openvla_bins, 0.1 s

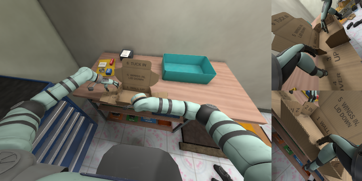R 10 98 621, 0 65 76, 1 -76 65, 81, tips 13 -6 103, 18 88 105, 3 88 105. L -170 -12 672, 14 58 80, -96 28 -3, 60, tips 13 -3 104, 18 -75 105, 4 -75 105. Base. Head 6 46. Camera 1369, -1 -61 -79

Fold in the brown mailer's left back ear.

128 128 128 128 128 128 255 128 128 128 128 128 128 128 128 128 138 130 127 135 133 138 190 128 128 128 128 128 128 128 128 128 128 128 128 128 128
